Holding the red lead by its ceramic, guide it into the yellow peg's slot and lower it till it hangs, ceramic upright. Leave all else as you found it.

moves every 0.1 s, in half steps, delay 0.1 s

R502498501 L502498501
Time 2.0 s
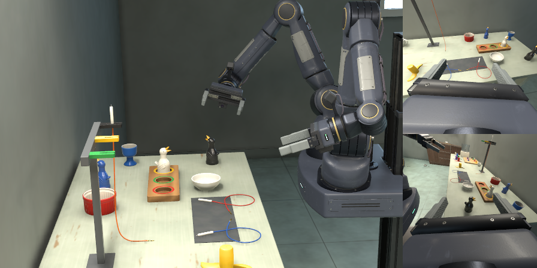C517 R514639775483518403404474512110e576569831 L548632649406532512515509598110e608559698

L496500502494502501500
L488504506486506499494
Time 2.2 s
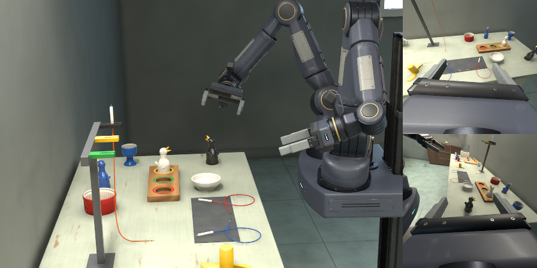C517 R513639775483519403404474512110e576569831 L547632649406532512516510598110e608559698

L480508510478510496500
L474510511471512496490
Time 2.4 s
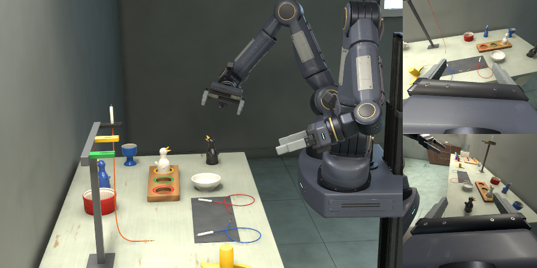C517 R513639775483519403404474512110e576569831 L545633650407535513520518596104e608559699

L472512511468512496500
L472512514465514496495
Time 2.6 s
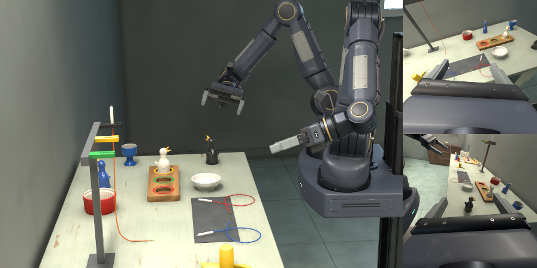C517 R513639775483519403404474512110e576569831 L541634651408538513525529592100e609559699

L472510514465516496500
R503500500 L473510512468516496496
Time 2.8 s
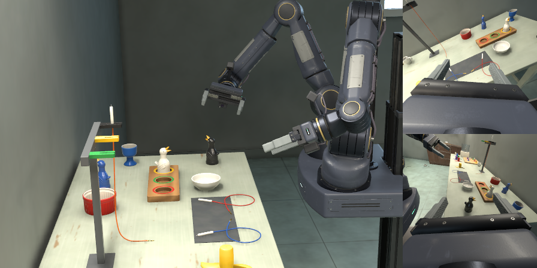C517 R513639775483519403404474512110e576569831 L538636653410541513531541586095e610559700

L473512512466516495500
L473512512466518495496
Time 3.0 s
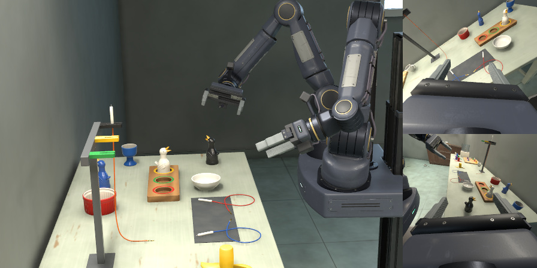C517 R514639775483519403404474512110e576569831 L535637654411544513537551577091e611559699

L474512511468518496500
L474512511467518498496
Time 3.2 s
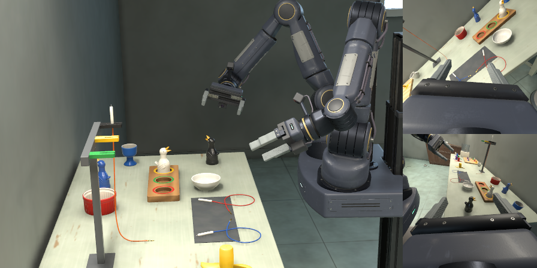C517 R514639775483519403404474512110e576569831 L532639655413547514543560568087e612559698

L476510512467520498500
L476510512468520496496
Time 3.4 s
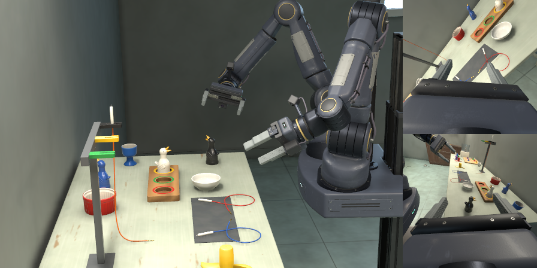C517 R514639775483519403404474512110e576569831 L529640657414550514548567556083e612559697

L476512509468520496500
L477512510470520497496
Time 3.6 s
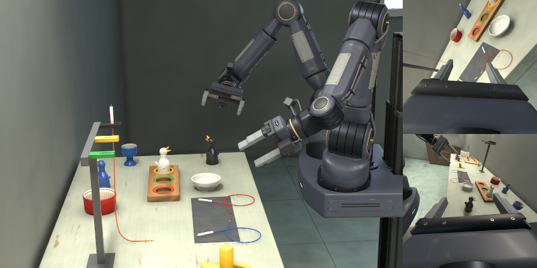C517 R514639775483519403404474512110e576569831 L526641658416553514553573543079e612559696

L477512510470522497500
L480510510470522497496
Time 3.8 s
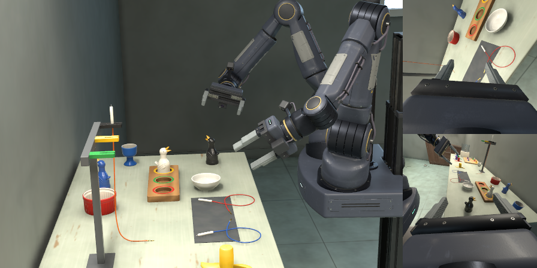C517 R514639775483519403404474512110e576569831 L523643659418556515557576530075e612560694

L480512510470522497500
L480512510470522497495
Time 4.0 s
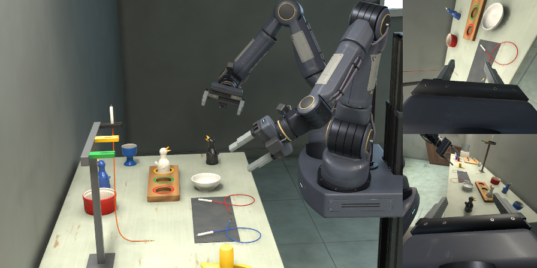C517 R514639775483519403404474512110e576569831 L520644660420558515560578516071e612560692

L481512508471522496500
L481512508471524496496
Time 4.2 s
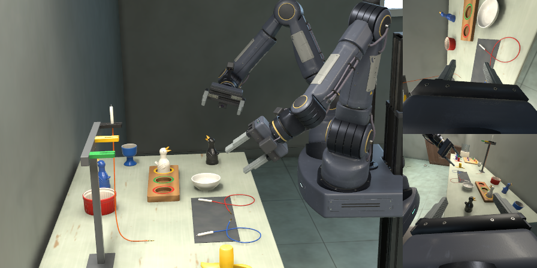C517 R514639775483519403404474512110e576569831 L518646661423561515562578502066e611560690

L481510508472526497500
L483512510472526497496
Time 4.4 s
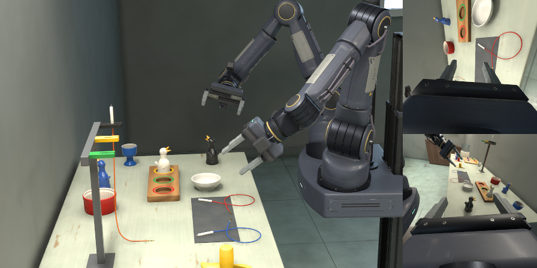C517 R514639775483519403404474512110e576569831 L516647662425564516563577487062e610560687

L484512508471524498500
L484512508471526498496
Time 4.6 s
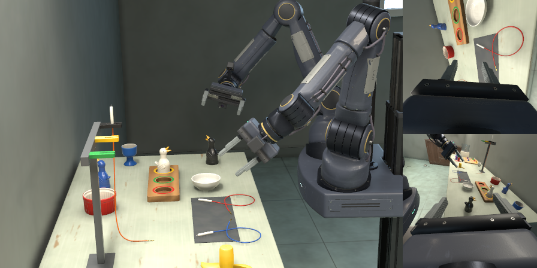C517 R514639775483519403404474512110e576569831 L514649663427566516561574473058e609561685

L485512506472526497500
L485512506472526497496
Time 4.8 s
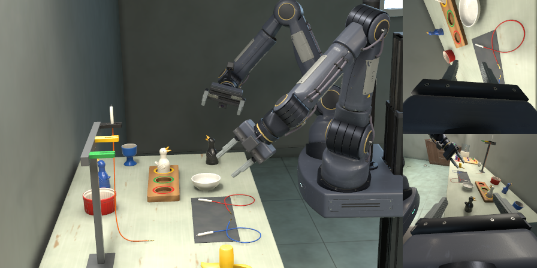C517 R514639775483519403404474512110e576569831 L512650663429569516559570459054e608561682

L486510509474528498500
L487510508475528496496
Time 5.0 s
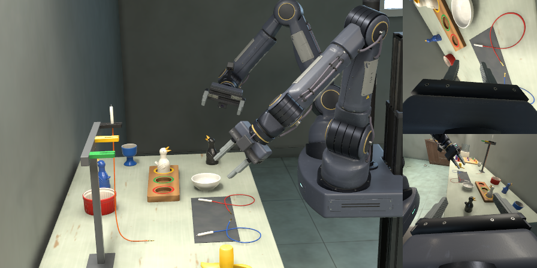C517 R514639775483519403404474512110e576569831 L510652664432571516554564446050e607562680

L488512506475526496500
L488512506475528496495
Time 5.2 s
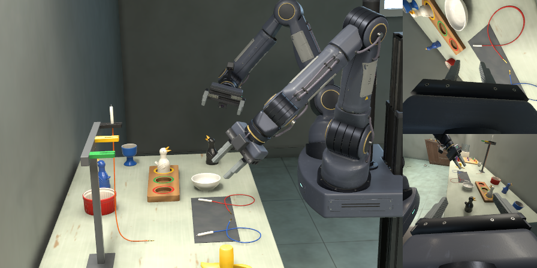C517 R514639775483519403404474512110e576569831 L509653665434573516550559437046e606562679

L488510506477530498500
L490512507477530498496
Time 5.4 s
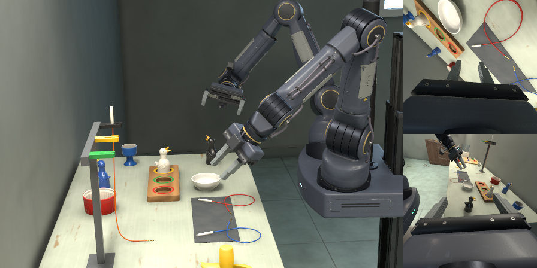C517 R514639775483519403404474512110e576569831 L507655666437576517541551424041e604563675

L490512507477528498500
L491512506477530498500
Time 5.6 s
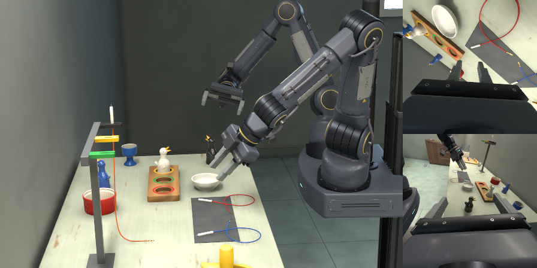C517 R514639775483519403404474512110e576569831 L505656666440578517533543416037e602564673

L491512506478530499500
L491512506480530497500
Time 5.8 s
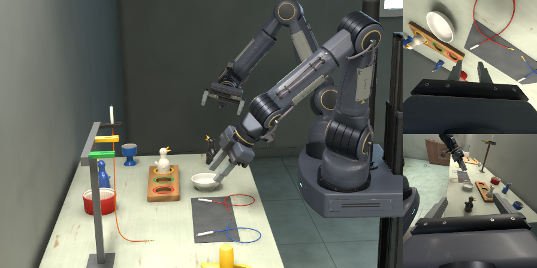C517 R514639775483519403404474512110e576569831 L504658667443580517523535409037e600565671

L494512505480530497500
L494512505480532497497
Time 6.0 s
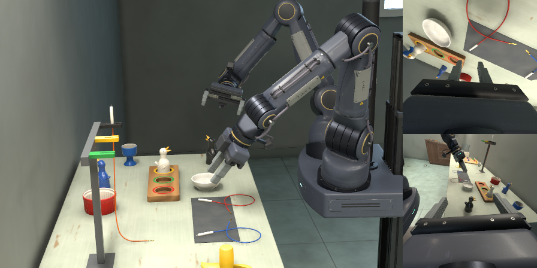C517 R514639775483519403404474512110e576569831 L503659668446582517512528405037e598566669

L495510504480532497500
L495510504480532497500e486512479
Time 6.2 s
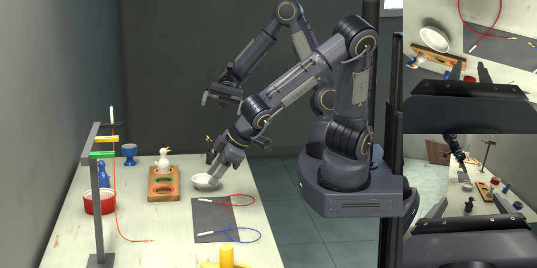C517 R514639775483519403404474512110e576569831 L502661668449584517500520402037e596567667

L495512504481532498500
L496512502482532497500
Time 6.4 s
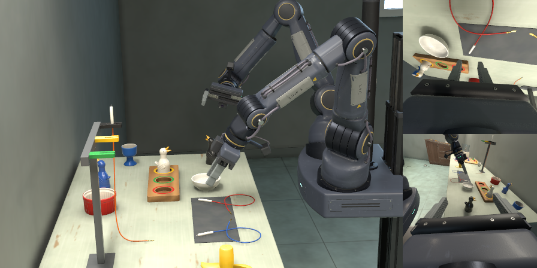C517 R514639775483519403404474512110e576569831 L501662668452586517488513402034e595568665

L496510505482532497500
L498510503484528498500
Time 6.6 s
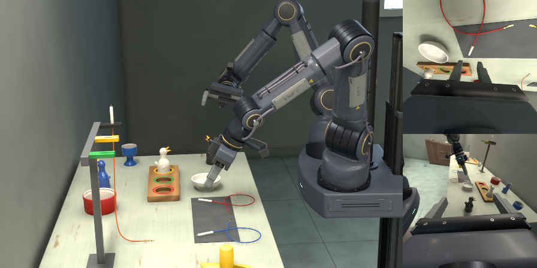C517 R514639775483519403404474512110e576569831 L501663669455588517475506403034e593569663

L500508503488522499500
L499504502493518500500
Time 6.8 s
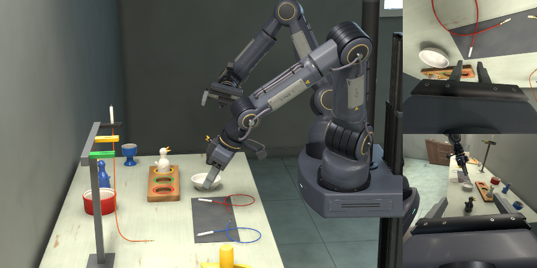C517 R514639775483519403404474512110e576569831 L501665669457589517467502406034e592570662

L499502502496510499500
hold
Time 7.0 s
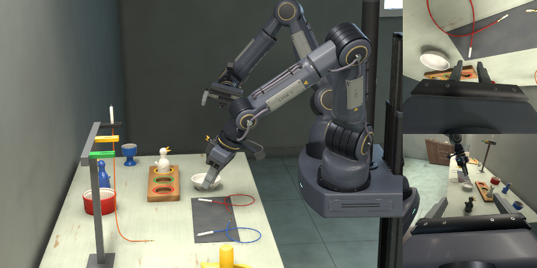C517 R514639775483519403404474512110e576569831 L500665669458589517463500407034e591571662

hold
hold
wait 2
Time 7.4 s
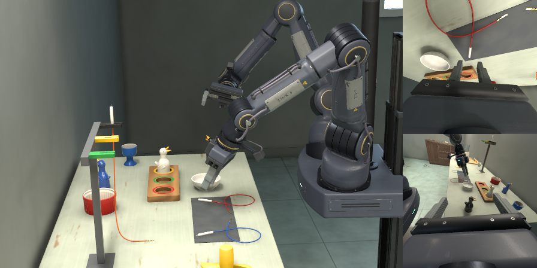C517 R514639775483519403404474512110e576569831 L500665669458589517463500407034e591571662

L504496501
hold
hold
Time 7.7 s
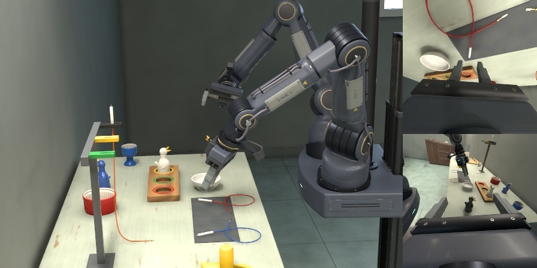C517 R514639775483519403404474512110e576569831 L500665669458589517463500407034e591570662

hold
L496516505500500500492
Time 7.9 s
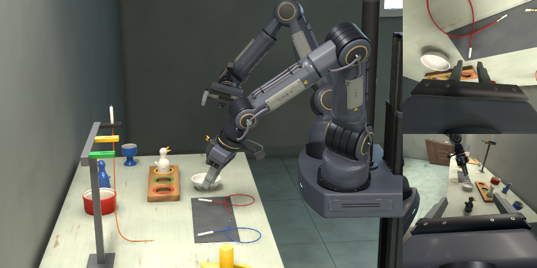C517 R514639775483519403404474512110e576569831 L500665669458589517463500407034e591570662

L490530507
L488536506
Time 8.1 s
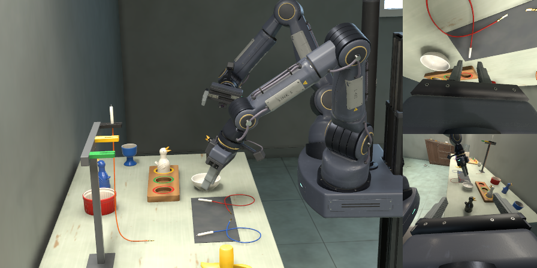C517 R514639775483519403404474512110e576569831 L500667670458589517463500407034e589572660

L488534506
L489528504
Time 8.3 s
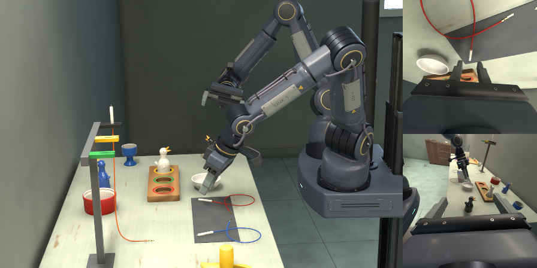C517 R514639775483519403404474512110e576569831 L498671670458589517463500407026e586574658

L492522504
L495516504
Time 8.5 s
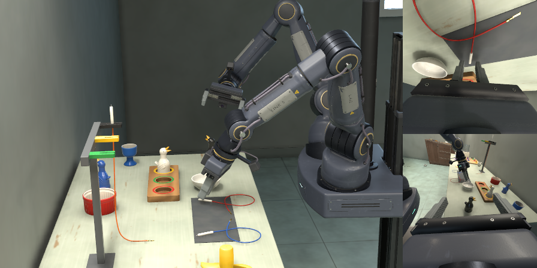C517 R514639775483519403404474512110e576569831 L497675671458589517463500407026e584575657

L495510504
L497504500499502502500
